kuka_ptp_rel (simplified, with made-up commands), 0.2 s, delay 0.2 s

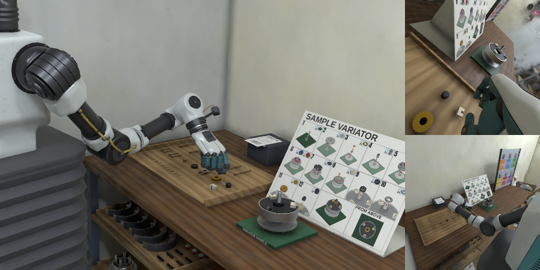R joints 36 -13 63 -50 -102 90, 539 -226 64, 0 -3 -100, -3 -100 3, 18, tips 17 24 107, 17 70 108, 7 44 74, -10 40 66, -21 39 59. Torso joints 398. Base. Camera -697 -1370 761, 68 66 -32, 71 -71 4

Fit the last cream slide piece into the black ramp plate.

PTP_REL {A1 -0.02, A2 -0.01, A3 -0.07, A4 -0.01, A5 0.05, A6 0.06}
GRIP(17.8)
